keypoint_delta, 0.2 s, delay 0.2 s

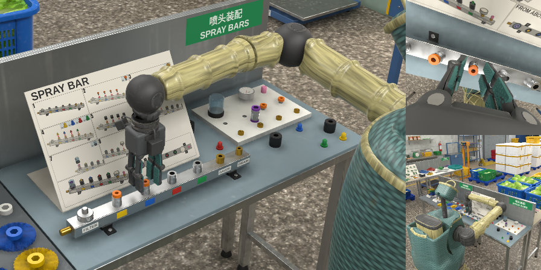R -96 963 1313, 0 100 0, 78 0 62, 38. Base. Camera 1050, 2 54 84, 100 -4 0

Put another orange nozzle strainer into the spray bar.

R500493500503500503496500498 B500500500
